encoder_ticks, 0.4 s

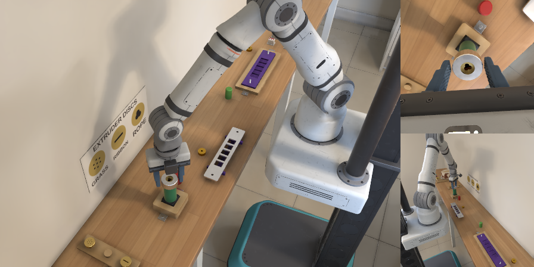R joints -48 31 109 0 40 -80, 398 375 125, 0 0 -100, -79 -62 0, 54. Torso joints 573. Base. Camera 47 1035 1102, 25 -64 -73, -92 -38 2
1503,2398,3290,2050,2502,1135,54,573,0,0,2048

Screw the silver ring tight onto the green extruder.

1503,2398,3292,2051,2500,863,35,573,0,0,2048
